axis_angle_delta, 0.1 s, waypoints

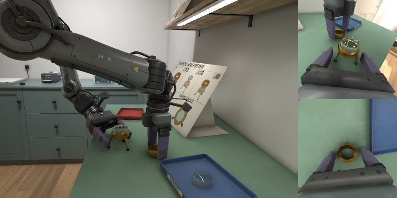R 451 -186 21, 0 0 -100, -4 -100 0, 80. L 347 -90 27, 42 -82 -37, -89 -46 0, 86. Base. Camera 218 -729 317, 34 91 -23, 94 -34 2

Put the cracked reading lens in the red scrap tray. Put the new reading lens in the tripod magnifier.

right position: 0.0 0.0 0.8; rotation: 0.40 -0.85 0.34 0.2
left position: 0.0 0.0 0.3; rotation: 0.95 0.31 0.00 1.0
base: 0.0 0.1 0.0
